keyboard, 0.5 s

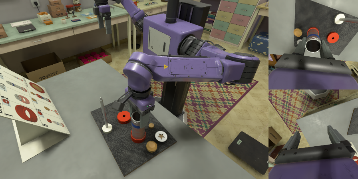R -167 300 861, 0 100 -1, 52 0 -85, 94. L 10 434 338, -2 100 -1, -59 0 81, 48. Base. Camera 561, -1 66 75, 100 1 0

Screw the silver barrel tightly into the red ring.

R> a1 w1 L> e32 x10
